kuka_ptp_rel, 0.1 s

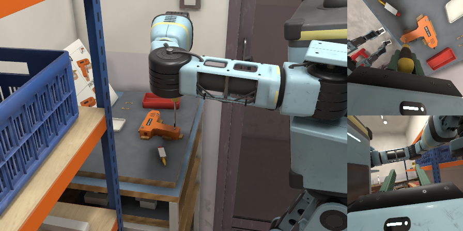R joints 6 19 -30 130 -58 42 -86, 259 10 1135, 6 87 48, 100 -9 3, 52. L joints 101 15 -85 89 -90 96 129, 456 24 1080, 1 1 -100, 82 -57 0, 29. Torso joints 507. Base. Camera 16 989 1571, 37 -79 -49, -91 -42 0

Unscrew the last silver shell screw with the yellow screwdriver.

L: PTP_REL {A1 -0.07, A2 0.38, A3 0.12, A4 0.57, A5 -0.14, A6 -0.03, A7 -12.27}
L: GRIP(0.1)
